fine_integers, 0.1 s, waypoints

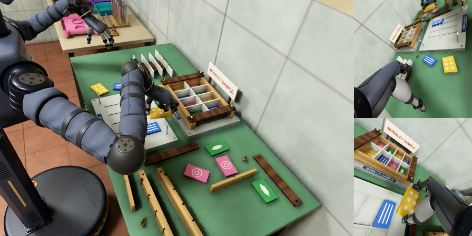R 463 -291 152, 0 0 -100, 93 -37 0, 82, tips 15 -1 125, 24 96 126, 6 96 125, -10 43 56, -22 42 51. L 460 270 173, 0 0 -100, -58 82 0, 96, tips 15 12 123, 21 -106 124, 4 -106 125, -13 -107 122, -28 -104 102. Base. Camera 37 -884 801, 48 55 -68, 80 -59 9
46263,-29116,15182,-25987,-17568,-16,8168,1542,-97,12456,2376,9570,12638,648,9572,12510,-998,4335,5563,-2175,4185,5114,45997,26960,17335,-9479,29910,-36,9600,1505,1198,12309,2109,-10566,12424,397,-10619,12530,-1254,-10691,12154,-2811,-10438,10221,0,0,0

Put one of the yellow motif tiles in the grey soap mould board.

45901,-24657,13095,-25868,-17693,-29,6743,1731,4068,12076,2247,7520,12716,606,7302,12219,-1011,4365,5538,-2135,4183,5115,46019,26996,17339,-9480,29913,-46,9600,1503,1197,12309,2112,-10565,12424,395,-10618,12530,-1256,-10691,12154,-2812,-10437,10222,13,0,10
